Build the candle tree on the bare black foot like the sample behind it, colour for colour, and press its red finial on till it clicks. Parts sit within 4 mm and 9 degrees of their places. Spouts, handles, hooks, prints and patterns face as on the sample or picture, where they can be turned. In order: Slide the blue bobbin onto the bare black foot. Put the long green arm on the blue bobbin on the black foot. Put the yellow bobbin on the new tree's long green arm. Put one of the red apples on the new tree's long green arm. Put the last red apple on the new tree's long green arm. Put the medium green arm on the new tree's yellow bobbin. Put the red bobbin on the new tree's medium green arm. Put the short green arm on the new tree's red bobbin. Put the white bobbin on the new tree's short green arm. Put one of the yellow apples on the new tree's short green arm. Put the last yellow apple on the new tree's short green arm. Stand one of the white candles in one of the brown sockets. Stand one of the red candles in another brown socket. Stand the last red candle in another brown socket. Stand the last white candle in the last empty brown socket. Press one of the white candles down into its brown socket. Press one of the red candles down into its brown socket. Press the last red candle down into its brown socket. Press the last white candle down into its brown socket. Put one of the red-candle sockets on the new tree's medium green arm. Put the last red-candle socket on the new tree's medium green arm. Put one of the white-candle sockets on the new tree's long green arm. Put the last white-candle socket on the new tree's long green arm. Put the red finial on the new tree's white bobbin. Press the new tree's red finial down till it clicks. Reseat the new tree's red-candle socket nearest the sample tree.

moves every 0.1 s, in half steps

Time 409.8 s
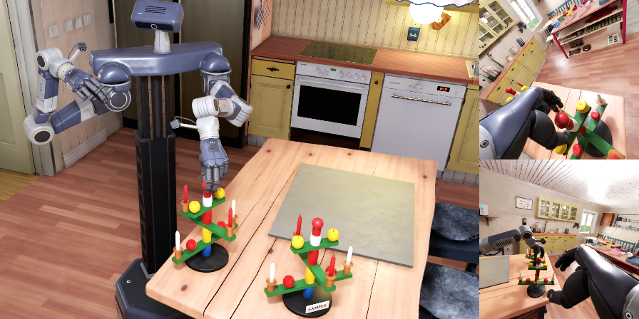C526 R398640635567574495541458419046t515516625i523577626m506578626r490540566l479539559e326686671 L486686584495600498464500593047t515484624i524423625m507422625r490460566l478461560e506663679

hold
Lt500494500i500506500m500505500
Lt500488500i500512500m500512500
Lt500492500i500508500m500508500
Li500501500m500501500r500500499l501500499
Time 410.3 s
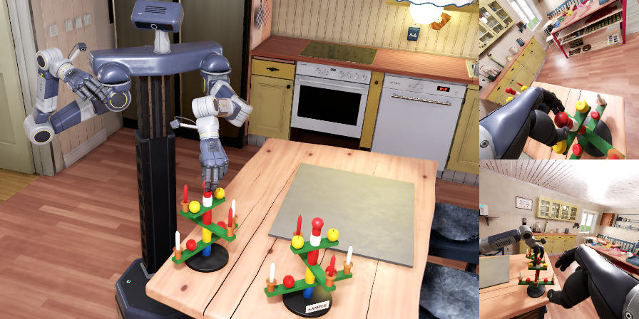C526 R398640635567574495541458419046t515516625i523577626m506578626r490540566l479539559e326686671 L486686584495600498464500593030t515477625i524432625m507432625r490460566l478461560e506663679

Lt500496499i500498500m500498500r500500497l501500497
Lt500493499i500502500m500502500
Lr500500497l500500497
Lm500503499r500500497l500500498
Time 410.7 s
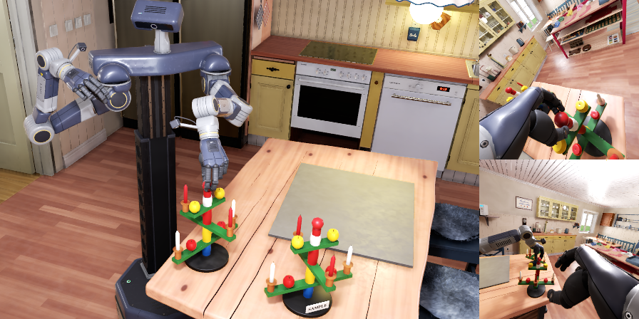C526 R398640635567574495541458419046t515516625i523577626m506578626r490540566l479539559e326686671 L486686584495600498464500593029t515476624i524433625m507432625r490460563l479461556e506663679

Lr500500497l500499498
Lr500499498l500499498
Lt501493499r500499498
Ll500499499
Lr499499499
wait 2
L504498502
hold
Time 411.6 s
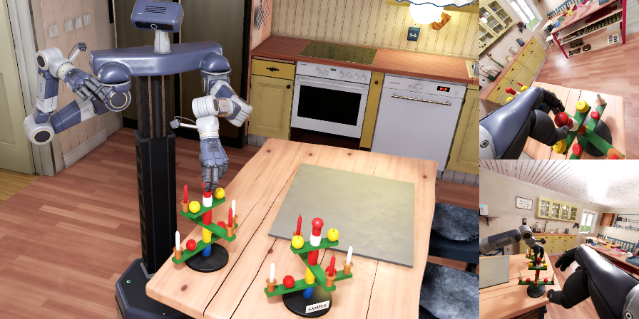C526 R398640635567574495541458419046t515516625i523577626m506578626r490540566l479539559e326686670 L486686584495600498464500593029t515476625i524433625m507432625r490459559l478459554e506663679

L504496502e502492499
Lm500501500
L502496503
hold
Lt500494498
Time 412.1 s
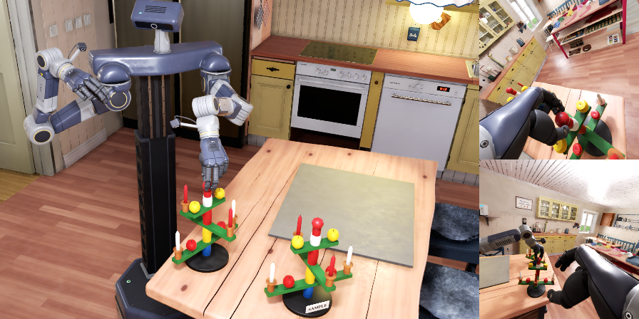C526 R398640635567574495541458419046t515516625i523577626m506578626r490540566l479539559e326686671 L486685584495600498464500593028t515475624i524433625m507432625r490459559l478459554e507662679

L501498502
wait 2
Lt500496500
Lt500499500
Lt500501500i500499500m500499500
Lt500502500i500497500m500497500
Lt500503500i500496500m500496500
Lt500504500i500495500m500495500
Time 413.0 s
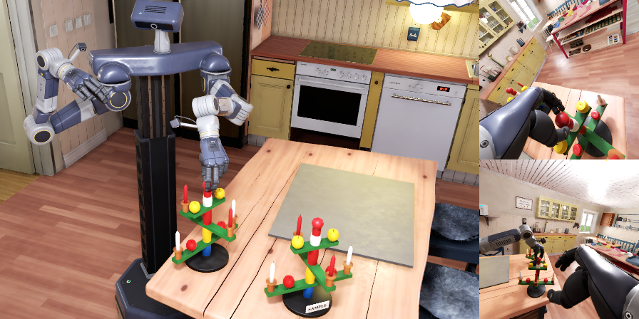C526 R398640635567574495541458419046t515516625i523577626m506578626r490540566l479539559e326686671 L486685584495600498464500593033t515478624i524430625m507430625r490459559l478459554e506662679

Lt500505500i500494500m500495500r500500502l500500502
Lt500503500
Ll501502503
Lr500500502l501502503
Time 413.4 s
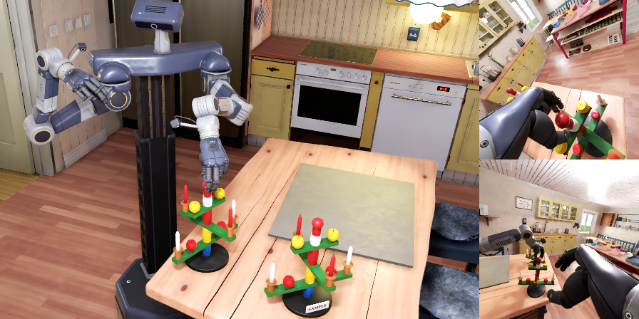C526 R398640635567574495541458419046t515516625i523577626m506578626r490540566l479539559e326686671 L486685584495600498464500593042t515482624i524425625m507425625r490459561l478460556e507662679

Ll501501503
Lr500500502
Lr500500502l500500502
Lr500500502
hold
L500496504r500501501
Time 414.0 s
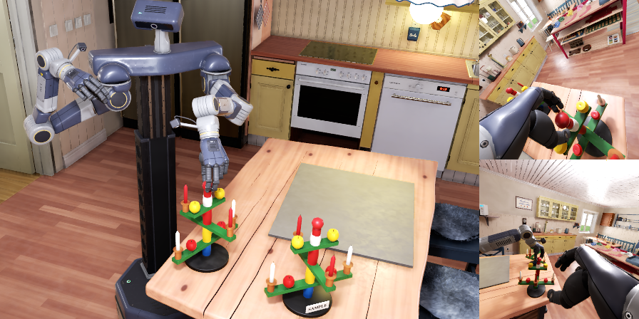C526 R398640635567574495541458419046t515516625i523577626m506578626r490540566l479539559e326686671 L486685584495600498464500593042t515482624i524425625m507425625r490459565l478461560e507662679

L500478504r500501501
L504460507
L517454516
L533458527
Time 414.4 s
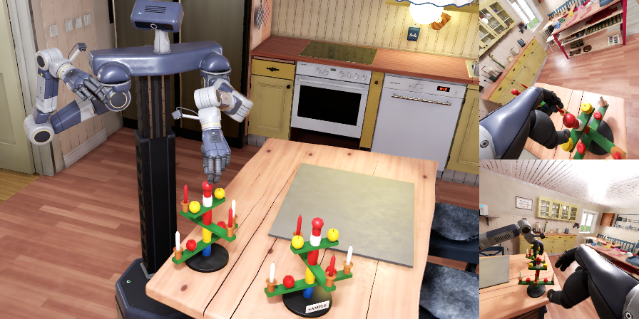C526 R398640635567574495541458419046t515516625i523577626m506578626r490540566l479539559e326686671 L488678586495600498464500593042t515482624i524425625m507425625r490460566l478461560e507658680

L557466543
L574476556e571506532
L581482561
L581482561
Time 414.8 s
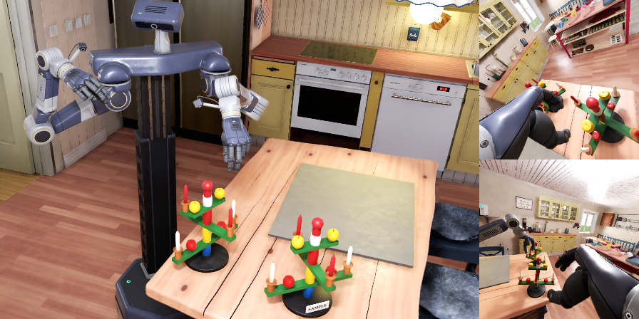C526 R398640635567574495541458419046t515516625i523577626m506578626r490540566l479539559e326686671 L505672597495600497464501593042t515482624i524425625m507425625r490460566l478461560e521660686

L574482556
L566484551
L551488542
L536490528
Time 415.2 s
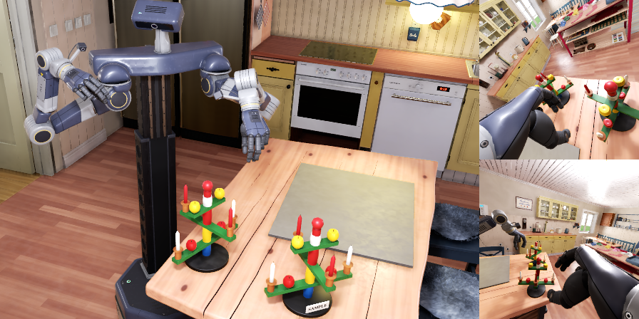C526 R398640635567574495541458419046t515516625i523577626m506578626r490540566l479539559e326686671 L518669606495600497464501593042t515482624i524425625m507425625r490460566l478461560e532662694

L518494515
hold
hold
L492520495502494496500t500501500i500499500m500498500e495500496
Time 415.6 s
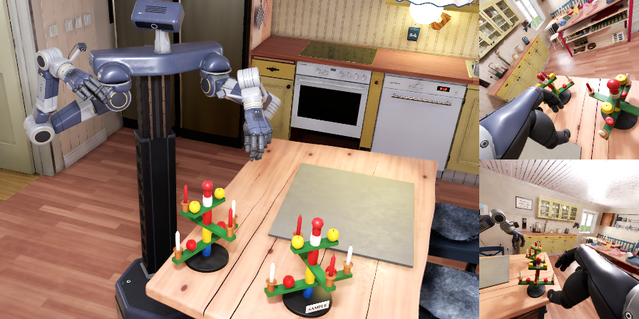C526 R398640635567574495541458419046t515516625i523577626m506578626r490540566l479539559e326686671 L519669607495600498464500593043t515482624i524424625m507425625r490460566l478461560e533662695

L486542488502488492500
L478562479504482488500
L474570473506478487500t500501500
L479558477505480490500
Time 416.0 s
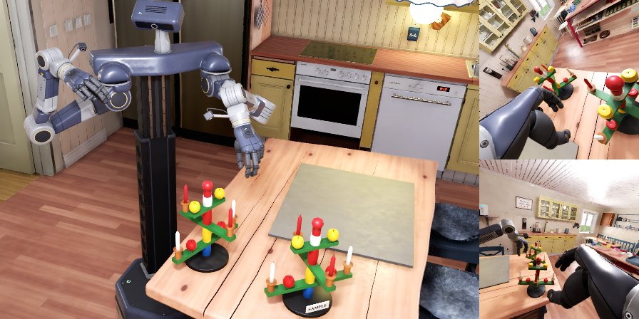C526 R398640635567574495541458419046t515516625i523577626m506578626r490540566l479539559e326686671 L514683602504600502451500587045t515483624i524424625m507423625r490460566l478461560e528665691

L484540486503486493500
L492520495
L499504503499498498500
hold
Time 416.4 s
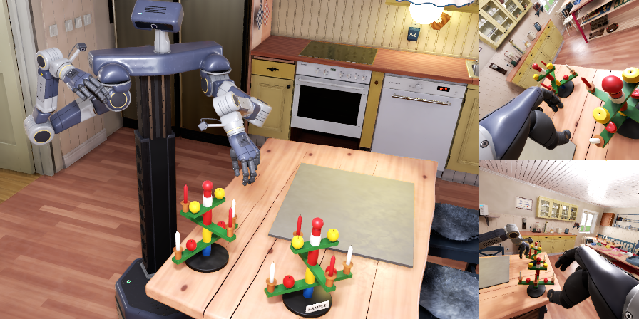C526 R398640635567574495541458419046t515516625i523577626m506578626r490540566l479539559e326686671 L513687600506600503447501585045t515483624i524424625m507423625r490460566l478461560e525667688

hold
B501501499
B508505491
L502500503 B520511478
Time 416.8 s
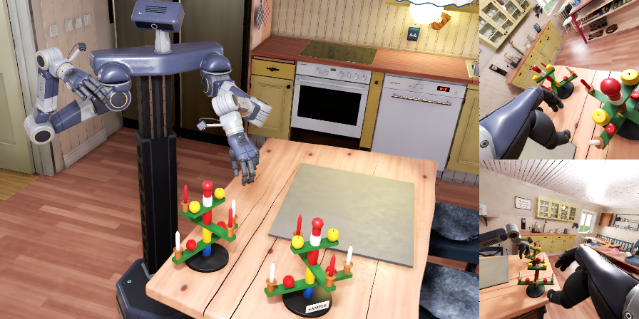C526 R397640635567574494540457419046t515516625i523577626m506578626r490540566l479539559e326686671 L511686598507600502448502586045t515483624i524424625m507423625r490460566l478461560e525667687

B532518464
B540522456
B542523455
B536520460
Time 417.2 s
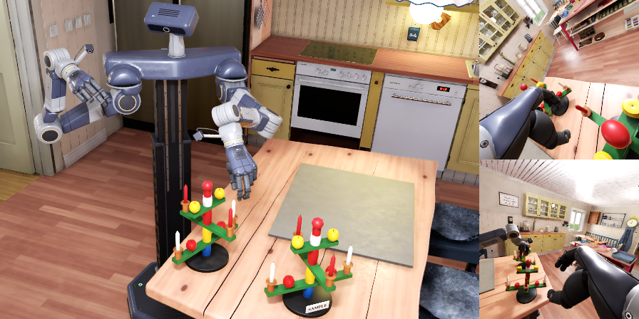C526 R401640626565574486529458414046t515516625i523577626m506578626r490540566l479539559e333686673 L510688575506600502460501592045t515483624i524424625m507423625r490460566l478461560e533667664

B525514471
B512506486
hold
hold
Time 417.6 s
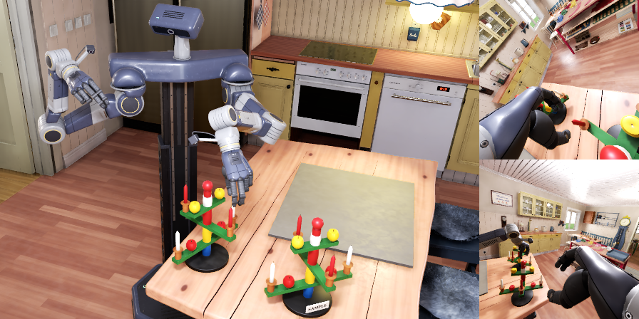C526 R400640625565574483525458413046t515516625i523577626m506578626r490540566l479539559e336686674 L507687569507600502464501593045t515483624i524424625m507423625r490460566l478461560e535667654

hold
hold
hold
hold
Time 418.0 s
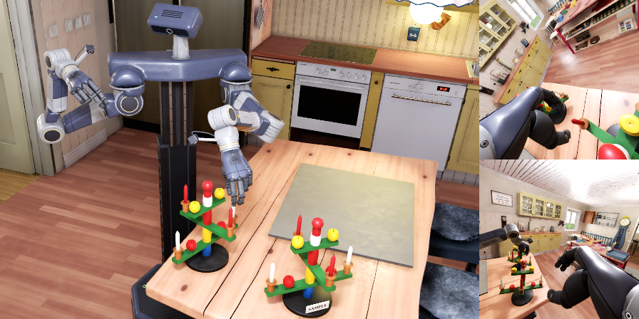C526 R400640625565574483525458413046t515516625i523577626m506578626r490540566l479539559e336686674 L506687570507600502463501593045t515483624i524424625m507423625r490460566l478461560e534667654

hold
hold
hold
L500518504
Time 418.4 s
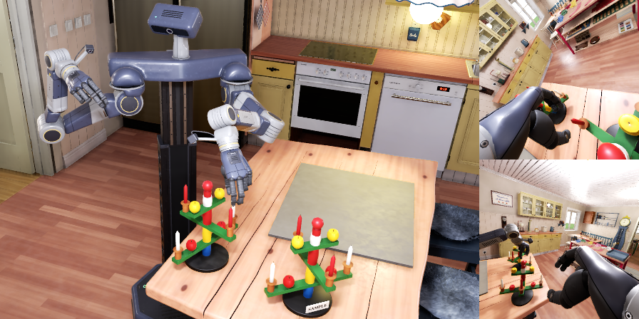C526 R399640625565574483525458413046t515516625i523577626m506578626r490540566l479539559e336686674 L506687570507600501464501593045t515483624i524424625m507423625r490460566l478461560e534667654

L500540500
L501554497
L498562501
L497564502
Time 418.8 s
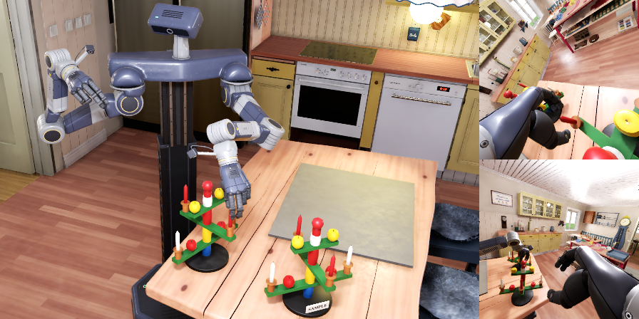C526 R400640625565574483525458413046t515516625i523577626m506578626r490540566l479539559e336686674 L506700569507600502463501593045t515483624i524424625m507423625r490460566l478461560e535673655

L495562503500502500500
L498556504e501526506
L501550502e504518507
L503540501e499520505
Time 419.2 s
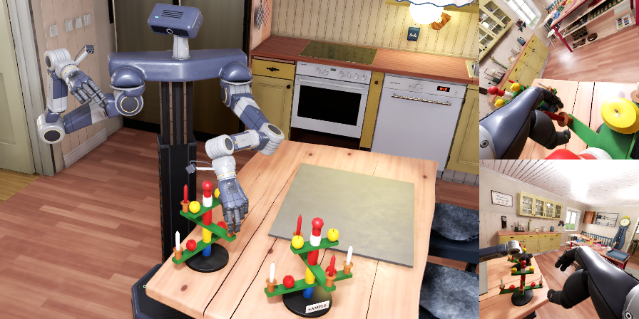C526 R400640625565574483525458413046t515516625i523577626m506578626r490540566l479539559e336686674 L505713569507600502464501593045t515483624i524424625m507423625r490460566l478461560e535680657

L502528503e498516504
L500514504
L502502503
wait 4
L504500502
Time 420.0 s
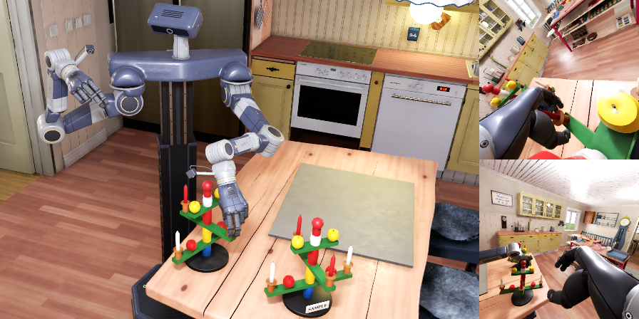C526 R400640625565574483525458413046t515516625i523577626m506578626r490540566l479539559e336686674 L505716569507600502464501593045t515483624i524424625m507423625r490460566l478461560e535682658

hold
hold
hold
Lt500491500i500509500m500508500
Lt500488500i500512500m500511500
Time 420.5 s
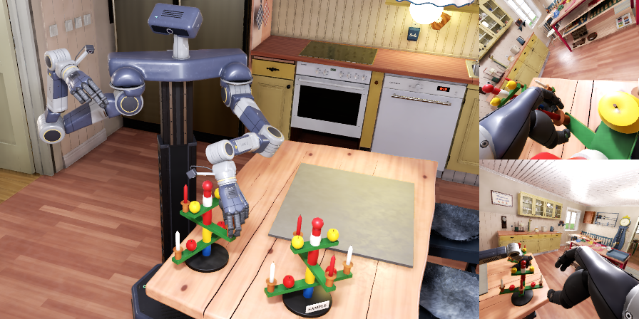C526 R400640625565574483525458413046t515516625i523577626m506578626r490540566l479539559e336686674 L505716569507600502464501593036t515479624i524428626m507427625r490460566l478461560e535682658

Lt500488500i500513500m500511500
Lt500489500i500509500m500511500
Lt500497500i500506500m500504500
Lt500502500i500502500m500505500
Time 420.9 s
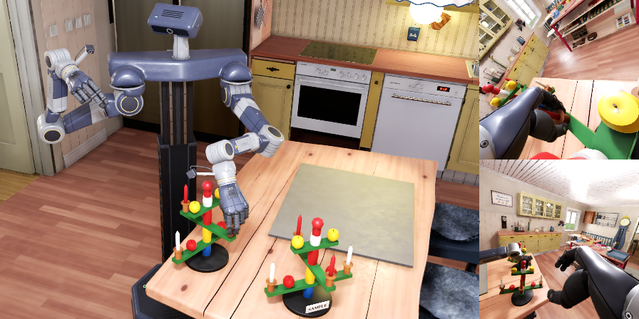C526 R400640625565574483525458413046t515516625i523577626m506578626r490540566l479539559e336686674 L505716569507600502464501593017t515470625i524438626m507438625r490460566l478461560e535682658

Lt501495498i499504498m499502499
Lt502482494i498509497m499507497r500500498l501500498
Lt503473490i498512495m499510495r500500497
Lt503474490i498513495m500511495l501499497
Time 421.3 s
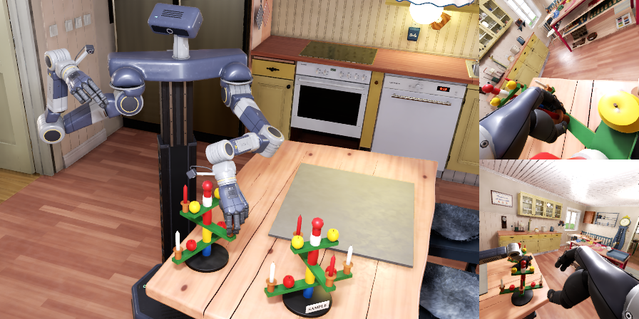C526 R400640625565574483525458413046t515516625i523577626m506578626r490540566l479539559e336686674 L505716569507600502464501593011t515466623i524440625m506440624r490460564l479461558e535682658

Li497514495r500500497
Lr500500497l501500497
Lm499512494l500500498
Lt503475490i497515495r500500497l500500498
Li497515494l500500498
